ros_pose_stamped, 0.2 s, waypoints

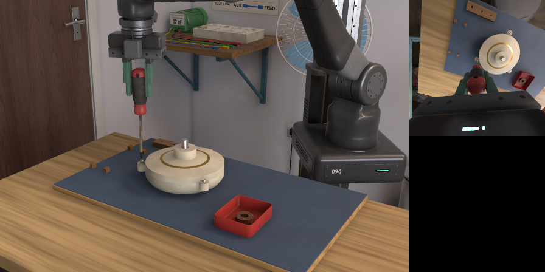R 360 -587 224, -1 0 -100, 21 98 0, 31. Camera 1434 -517 529, -93 6 -36, 6 100 1
pose: {position: {x: 0.3603, y: -0.5875, z: 0.2244}, orientation: {x: -0.107, y: -0.994, z: 0.000, w: 0.004}}
gripper: {position: 0.0315}

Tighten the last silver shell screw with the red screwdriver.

pose: {position: {x: 0.3607, y: -0.5895, z: 0.2244}, orientation: {x: 0.141, y: -0.990, z: 0.000, w: 0.004}}
gripper: {position: 0.0218}
